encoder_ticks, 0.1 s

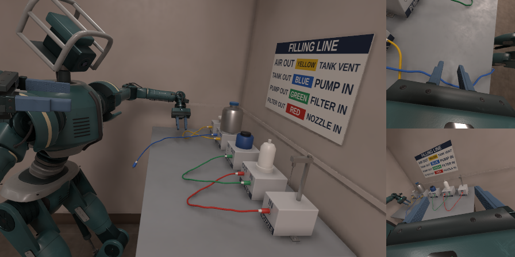R joints 20 55 61 126 -69 89 7, 300 -363 405, 80 60 -7, 59 -80 -8, 110. L joints 89 98 -93 75 -46 87 -93, 354 544 99, 27 -62 -73, -92 -39 -1, 34. Torso joints 354. Base. Camera 600 -752 495, -13 95 -29, 98 17 10
2280,2675,2745,3485,1261,3063,2126,110,3064,3157,994,2898,1523,3041,995,34,354,0,0,2048

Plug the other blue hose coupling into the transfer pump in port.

2284,2686,2741,3480,1263,3058,2129,110,3067,3160,996,2906,1515,3114,923,34,349,0,0,2048
